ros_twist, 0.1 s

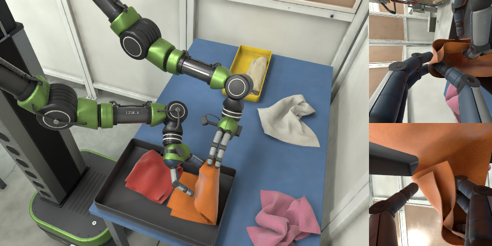R 658 -82 89, 78 -42 -47, 47 88 0, 41, tips 0 -29 146, 12 29 147, -12 29 147. L 692 -41 179, 0 -96 -28, 0 28 -96, 0, tips 0 12 145, 12 -4 148, -12 -4 147. Base. Camera 790 -508 892, -25 61 -75, 93 38 0

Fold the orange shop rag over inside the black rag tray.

right_twist: {linear: {x: 0.000, y: 0.000, z: 0.000}, angular: {x: 0.00, y: 0.00, z: 0.00}}
right_gripper: {position: 0.031}
right_thumb: {thumb_x: 0.000, thumb_y: 0.015, thumb_z: 0.000}
right_index: {index_x: 0.000, index_y: -0.015, index_z: 0.000}
right_middle: {middle_x: 0.000, middle_y: 0.000, middle_z: 0.000}
left_twist: {linear: {x: 0.000, y: 0.000, z: 0.000}, angular: {x: 0.00, y: 0.00, z: 0.00}}
left_gripper: {position: 0.000}
left_thumb: {thumb_x: 0.000, thumb_y: 0.000, thumb_z: 0.000}
left_index: {index_x: 0.000, index_y: 0.000, index_z: 0.000}
left_middle: {middle_x: 0.000, middle_y: 0.000, middle_z: 0.000}
cmd_vel: {linear: {x: 0.000, y: 0.000}, angular: {z: 0.00}}
